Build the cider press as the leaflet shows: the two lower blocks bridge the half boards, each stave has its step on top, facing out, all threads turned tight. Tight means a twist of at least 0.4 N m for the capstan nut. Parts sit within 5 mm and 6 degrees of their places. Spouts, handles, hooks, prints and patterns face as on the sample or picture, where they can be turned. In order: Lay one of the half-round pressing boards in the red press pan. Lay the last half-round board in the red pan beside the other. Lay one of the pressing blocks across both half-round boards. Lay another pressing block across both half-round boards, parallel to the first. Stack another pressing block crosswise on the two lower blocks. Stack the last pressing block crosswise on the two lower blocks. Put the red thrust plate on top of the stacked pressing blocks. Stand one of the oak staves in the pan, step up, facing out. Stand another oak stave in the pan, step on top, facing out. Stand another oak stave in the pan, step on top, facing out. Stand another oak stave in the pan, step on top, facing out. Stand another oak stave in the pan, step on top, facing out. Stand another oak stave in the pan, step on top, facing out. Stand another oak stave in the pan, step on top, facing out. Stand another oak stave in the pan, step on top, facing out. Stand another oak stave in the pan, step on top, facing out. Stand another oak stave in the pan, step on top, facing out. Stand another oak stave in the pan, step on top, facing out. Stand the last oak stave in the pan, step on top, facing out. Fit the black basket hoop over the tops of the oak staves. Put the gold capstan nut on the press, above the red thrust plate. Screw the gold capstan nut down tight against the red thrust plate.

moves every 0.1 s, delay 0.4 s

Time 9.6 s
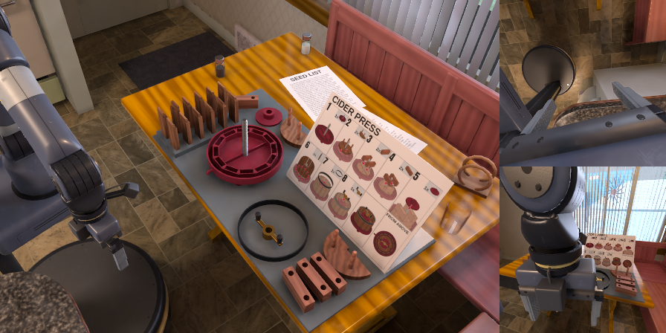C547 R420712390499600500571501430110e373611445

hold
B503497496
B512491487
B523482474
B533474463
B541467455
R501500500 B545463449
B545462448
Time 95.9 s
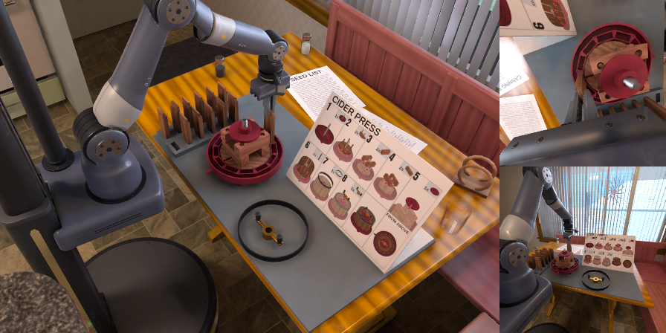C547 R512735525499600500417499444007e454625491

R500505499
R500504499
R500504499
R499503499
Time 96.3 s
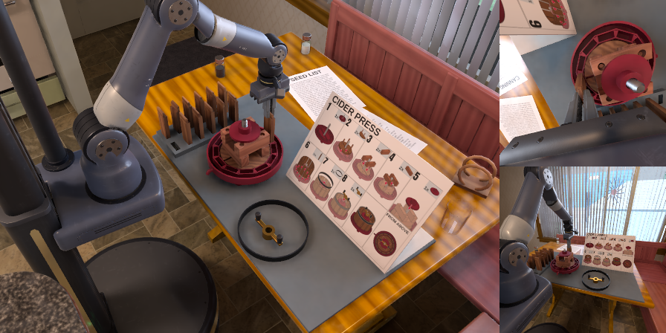C547 R511738525500600500417500444007e455626492

hold
hold
R499500499500500500515
hold
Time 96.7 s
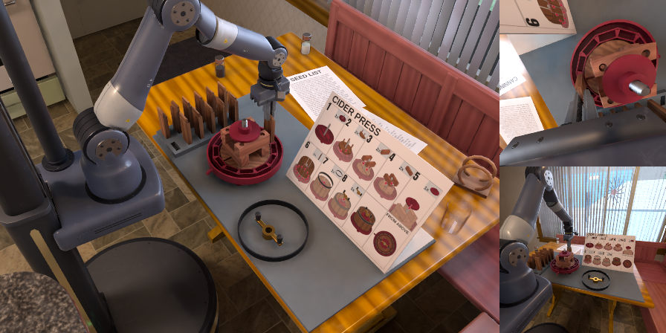C547 R512740525499600500417499444007e456627492

hold
R500499500
hold
hold
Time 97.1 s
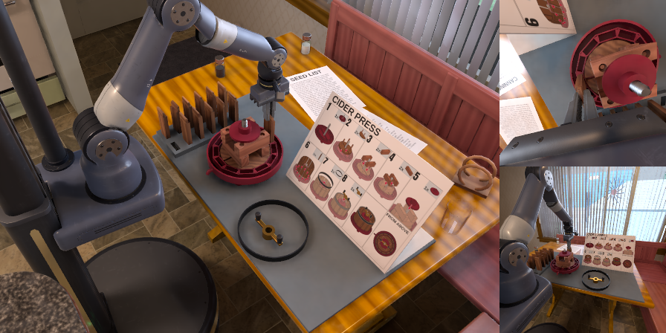C547 R511740525500600500417500444012e456627492

hold
R499493499499500500500
R498486499
R493481500
R485479500
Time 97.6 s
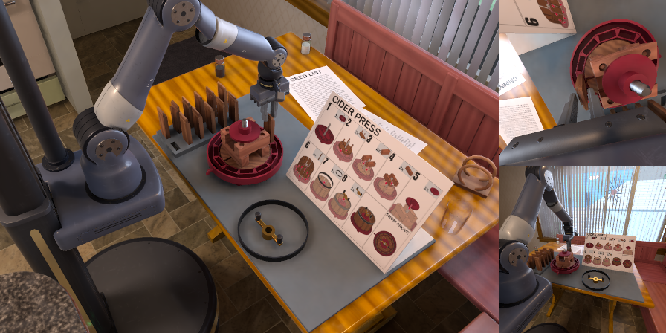C547 R511740525499600500417500444022e456627493

R471481502
R457485503
R450491504
R448496504
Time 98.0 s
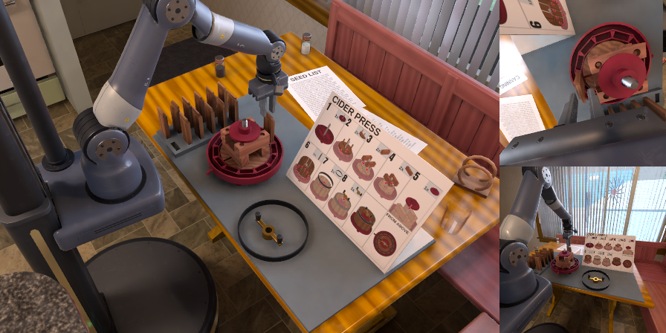C547 R509734525499600499417499444022e453625492

R448500504500499501500
R448502504
R448504504
R448505504
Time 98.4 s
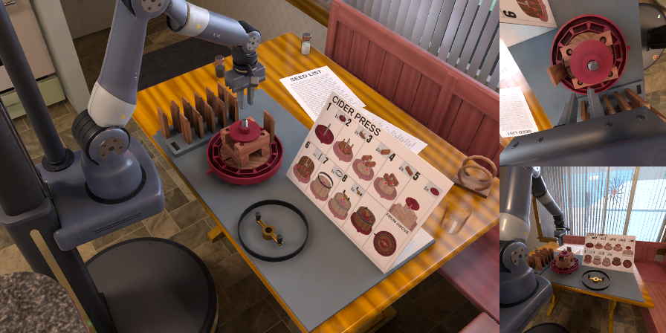C547 R491729527500600499417499444022e441617489

R448507504
R450510504
R457514504500499500500
R466516503
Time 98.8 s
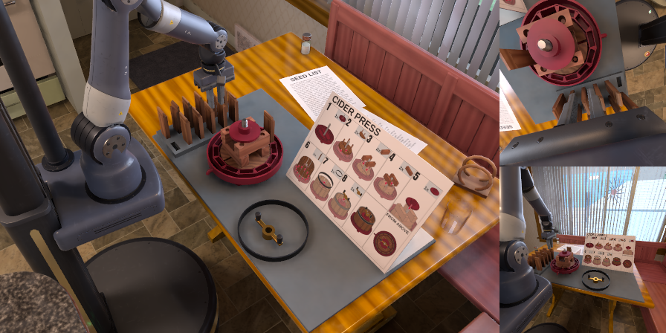C547 R466730530500600499417499443022e426612486

R480514501
R491511500
R497506500
R500502499
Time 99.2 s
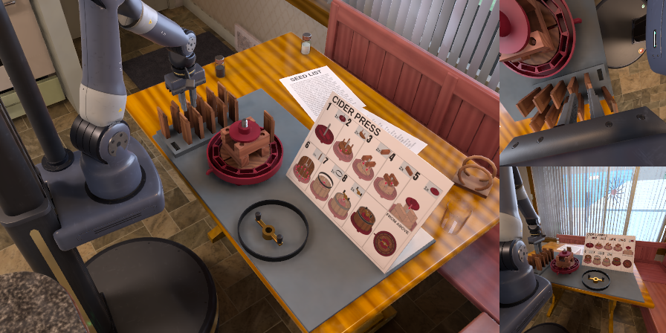C547 R448735532500600498418499443022e421611487

hold
hold
hold
hold
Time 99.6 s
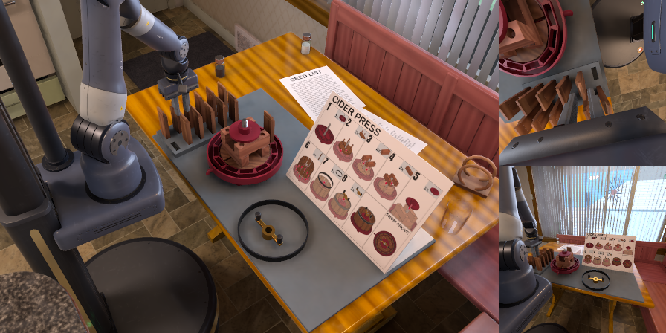C547 R444739532500600498418499443022e421612490

hold
R501500500
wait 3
R500505499
R501511499
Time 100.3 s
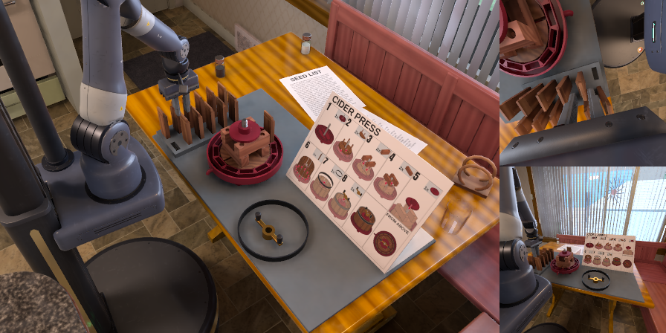C547 R445740532500600499418499443022e421612490

R501515500
R500515500
R500510499
R500506499
hold
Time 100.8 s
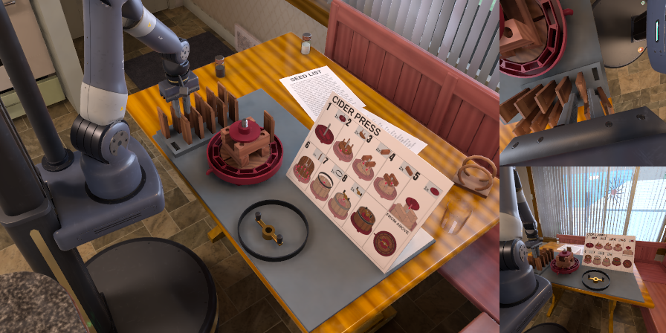C547 R445742532500600499418499443022e422613492

R500501499
hold
hold
R500499499500500500478
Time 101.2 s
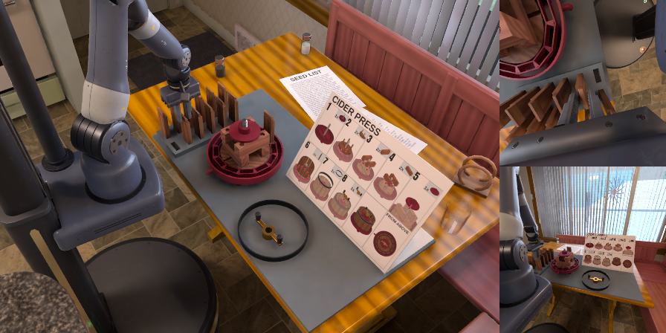C547 R445747532500600499418499443022e424615497

hold
hold
hold
hold
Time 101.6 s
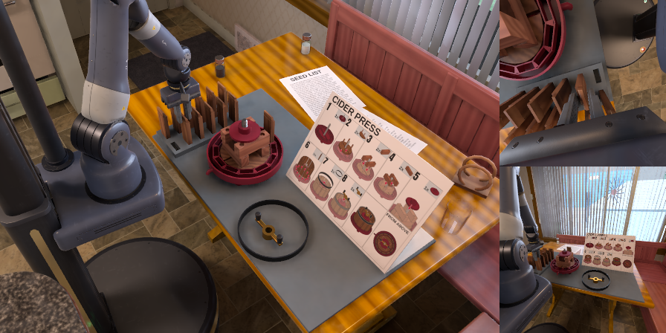C547 R445747532500600499418499443022e425615497

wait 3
R500492499501500500500
R501483499
R501469498
R502458498
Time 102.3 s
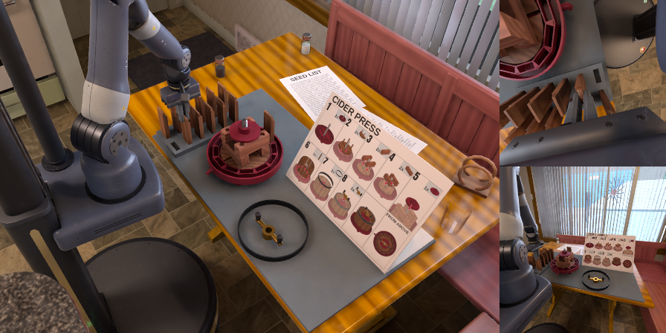C547 R445747532500600498418499443007e425615497

R507451493
R513450488
R519453483
R525458480
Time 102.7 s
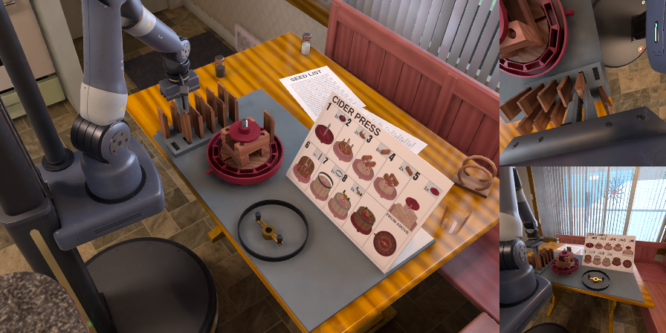C547 R445737532500600499418499443007e421612490

R531464478500501500500
R535468477500503500500
R539473478500507500500
R543478480499512500500
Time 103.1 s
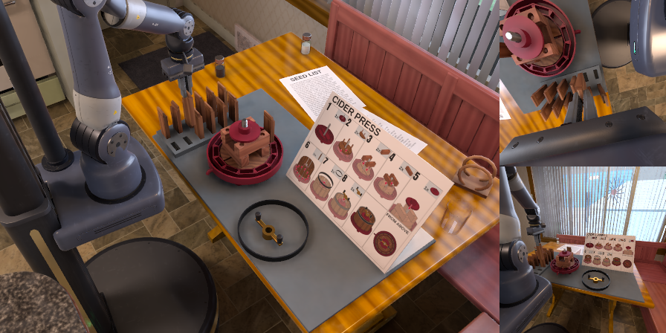C547 R452717526500600500418500443007e413607474

R548484483499515500500
R551489486499515499500
R553493490500515499500
R554498494500516500500
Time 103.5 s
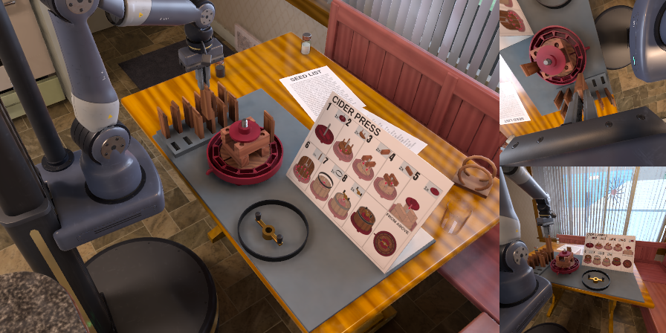C547 R467703517499600500414499449007e410607467

R553505500500516500500
R551512504500515499500
R545523506500512499500
R536533506500509499500
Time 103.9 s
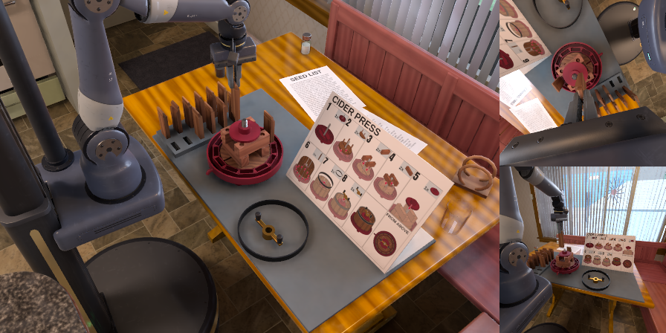C547 R489699512499600500404499471007e420608472

R524543505500505499500
R514548504
R505547502
R501542500
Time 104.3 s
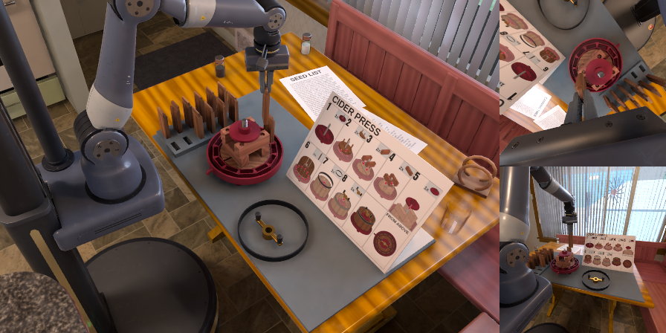C547 R510706513499600500400499490007e438614479

R499530499
R499517499
R499507500
hold
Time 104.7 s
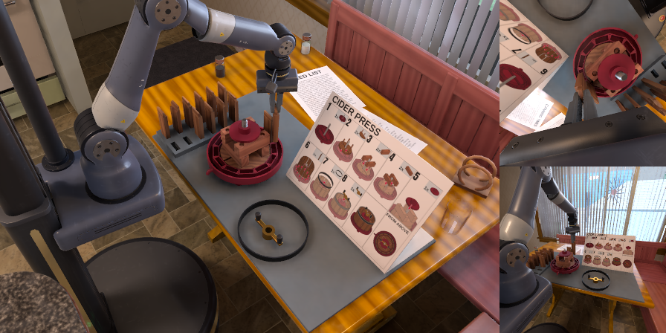C547 R515726514499600500400499493007e450621484

R499499499
hold
hold
hold
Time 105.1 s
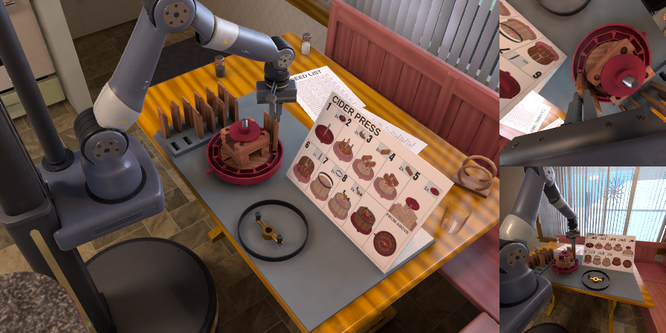C547 R515733515499600500400499493007e454624486

R499499500
hold
hold
R499499499
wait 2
R499500499
R499503498
R499505498
